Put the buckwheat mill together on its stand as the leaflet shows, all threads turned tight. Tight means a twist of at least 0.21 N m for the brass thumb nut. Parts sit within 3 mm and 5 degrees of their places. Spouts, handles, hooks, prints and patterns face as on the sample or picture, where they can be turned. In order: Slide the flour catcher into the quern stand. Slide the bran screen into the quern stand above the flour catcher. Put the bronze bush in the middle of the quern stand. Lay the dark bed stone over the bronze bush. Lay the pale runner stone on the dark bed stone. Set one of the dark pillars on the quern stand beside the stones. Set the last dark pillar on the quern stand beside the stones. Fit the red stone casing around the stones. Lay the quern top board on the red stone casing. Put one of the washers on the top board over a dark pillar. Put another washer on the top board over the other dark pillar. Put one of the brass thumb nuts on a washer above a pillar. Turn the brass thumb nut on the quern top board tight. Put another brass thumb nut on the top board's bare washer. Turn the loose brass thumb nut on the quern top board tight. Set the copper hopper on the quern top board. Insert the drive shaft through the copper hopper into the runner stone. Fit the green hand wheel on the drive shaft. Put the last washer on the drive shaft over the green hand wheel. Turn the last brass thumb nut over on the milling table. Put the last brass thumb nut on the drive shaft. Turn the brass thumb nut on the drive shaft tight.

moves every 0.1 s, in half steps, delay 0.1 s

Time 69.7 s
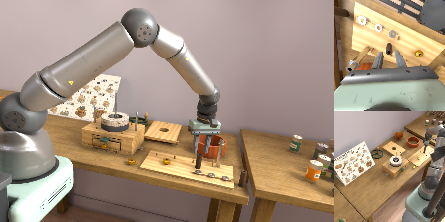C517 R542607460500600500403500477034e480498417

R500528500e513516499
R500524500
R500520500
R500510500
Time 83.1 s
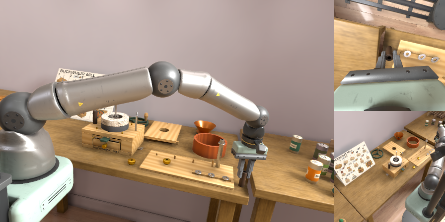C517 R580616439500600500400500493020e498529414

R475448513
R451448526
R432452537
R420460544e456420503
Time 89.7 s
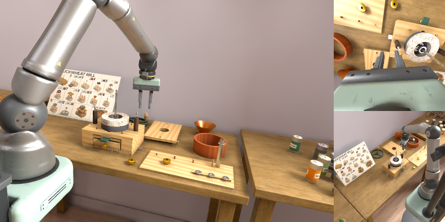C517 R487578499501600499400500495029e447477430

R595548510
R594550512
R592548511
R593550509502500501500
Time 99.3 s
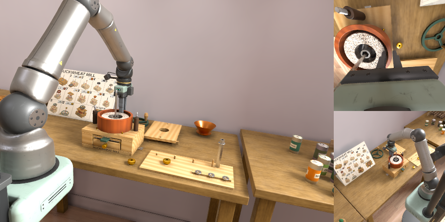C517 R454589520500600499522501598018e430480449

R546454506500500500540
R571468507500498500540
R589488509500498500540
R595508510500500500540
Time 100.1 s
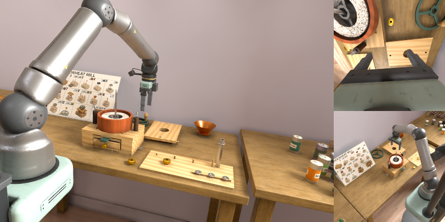C517 R487588524500600499520501598101e446491455

R570568506
R558572506
R543572506
R529566502
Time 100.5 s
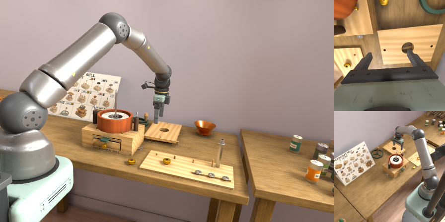C517 R501603525499600499519501598101e456503460

R516556501
R504540500
R500526500
R500514500
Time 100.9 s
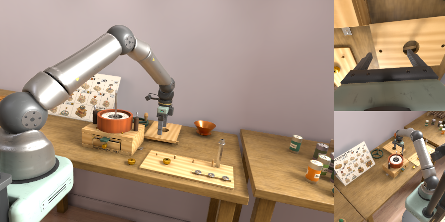C517 R504614525500600500519500598101e459509463

hold
hold
hold
R499500502500498500500
hold
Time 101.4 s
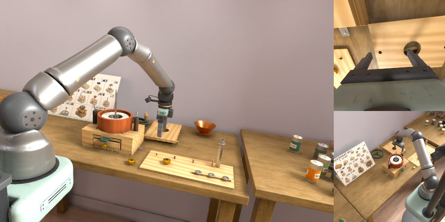C517 R504615525500600500519500598101e459509463

hold
hold
R499508497
R499516497
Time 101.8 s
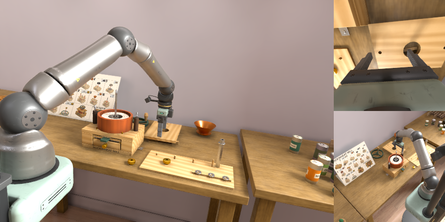C517 R504616525500600500518500598101e459509463

R500520500
R500520500
R500518500
R500514500
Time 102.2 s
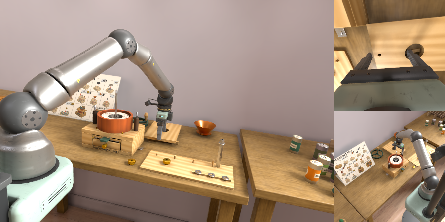C517 R504620525500600500518500598101e460511464

R500508500
hold
R500500500500500500460
R500500500500500500460
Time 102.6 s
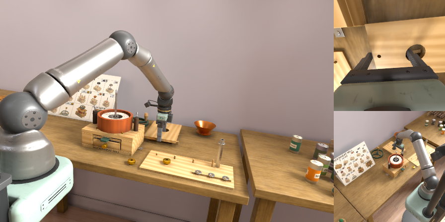C517 R504621525500600500518500598101e460512465

R500500500500500500460
R500500500500500500490
R500500500501500498490
R500500500500500500490
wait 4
R501492510
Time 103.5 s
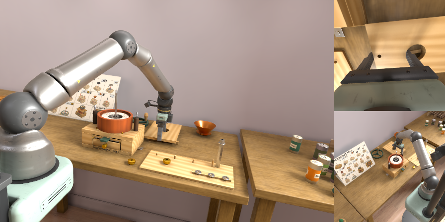C517 R504621525500600500518500598090e460512465

R503480518
R502456515503490499500
R502430504503476499500
R499410497503464499500
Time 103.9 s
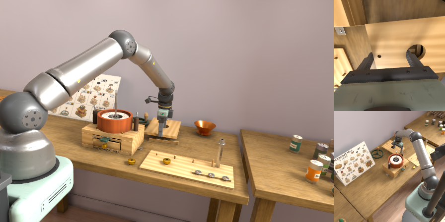C517 R504612528500600499509501600090e459509463

R493402496503456499500
R484400488501452498500
R475402480501450498500
R467406474502452501500e483442449
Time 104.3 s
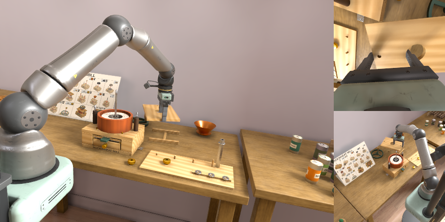C517 R501591525501600500472500596090e455497455

R462408471502452501500e479442447
R461410468500452500500e474446448
R456412468500452500500
R453416466502452501500
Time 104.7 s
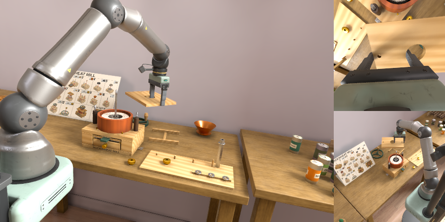C517 R492571518501600500438501579090e449485443

R451418462502452501500
R446424459500452500500
R442434454499452502500
R433448448499450502500
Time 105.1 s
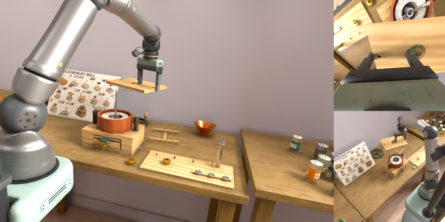C517 R480555509501600500413501550090e439474431

R432470447499452502500
R444520458501464503500
R465570473501476503500
R484592488
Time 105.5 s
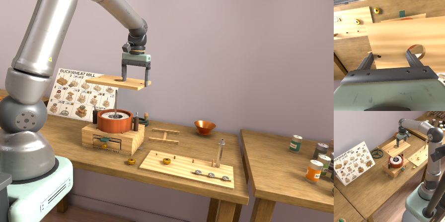C517 R468559500501600500403501523090e431469423

R493588496
R498576499501500503500
R500560500
R500542500
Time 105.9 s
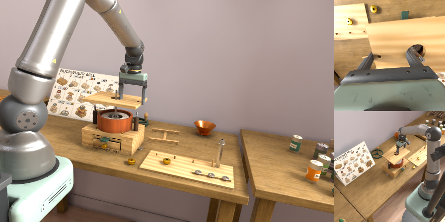C517 R468576499501600500402501522090e436472427

R500526500
R500512500
R498502499
hold
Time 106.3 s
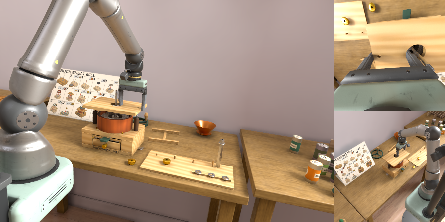C517 R468580499501600500402501522090e437473429

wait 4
R497500501499498502500
R496504502498498503500
R497510501
R498512499
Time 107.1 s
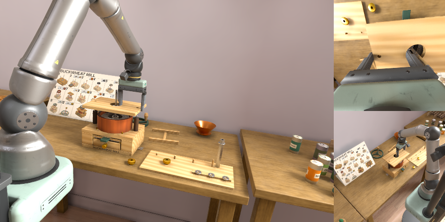C517 R467581499500600499402500521090e438474430

R498512499
R500512500
R500512500
R500512500e511504502
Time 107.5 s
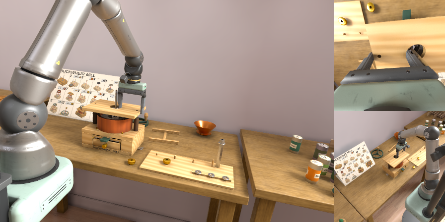C517 R467584499500600499402500521090e439474431

R500512500e512504503
R500512500e510504504
R497512501e507504504
R497510501
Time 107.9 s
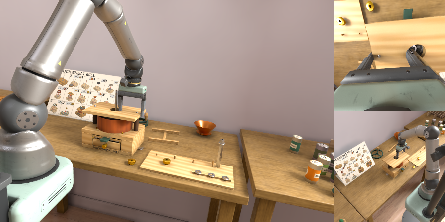C517 R467587499500600499402500521090e441475432

R500506500
hold
hold
hold
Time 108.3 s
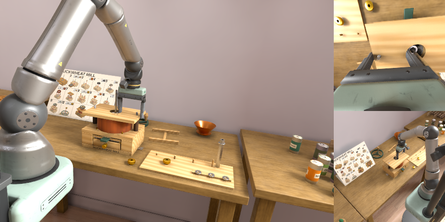C517 R467589499500600499402500521090e441476432

R500498500500500500510
R500498500500500500506
R498500499
hold
hold
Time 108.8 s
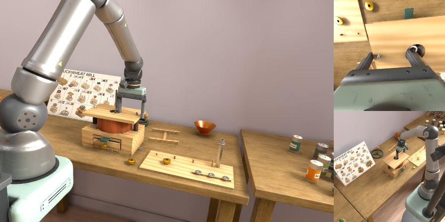C517 R467589499500600499402500521096e441476432

hold
R500482500
R502462501
R508442495
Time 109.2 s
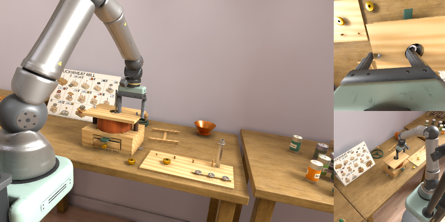C517 R467585499500600499402500521096e440474431

R520436487500500500460
R546456468500500500460
R570486452500500500460
R583508444500500500477
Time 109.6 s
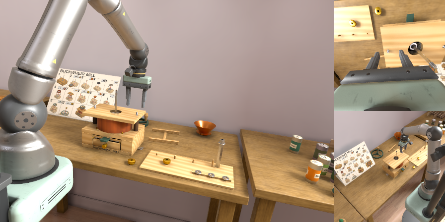C517 R477575493500600499402500521048e438472424

R583518444
R582522445
R580524444500500500500
R580530444
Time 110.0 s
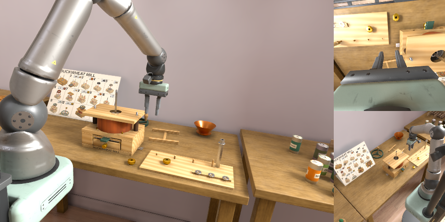C517 R495580480500600500402500521033e445474422

R579536446e549520486
R575542448
R571548450
R569556454
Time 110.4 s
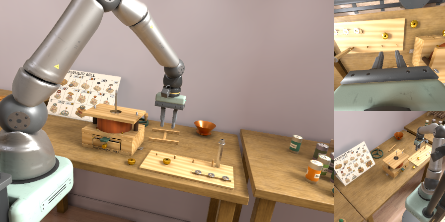C517 R512589468500600500402500521033e456479419

R569560454
R568560453
R565560456
R563558457
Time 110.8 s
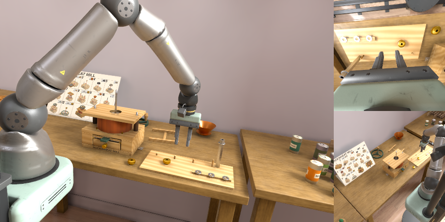C517 R527603458500600500402500521033e469488418

R559554459
R550546465
R540538473
R529526480
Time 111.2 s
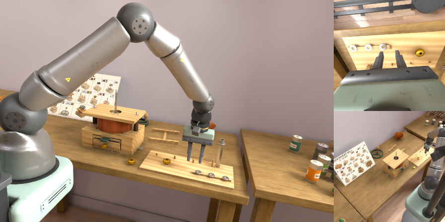C517 R538613450500600500402500521033e478496416

R519516486
R509508494
hold
hold
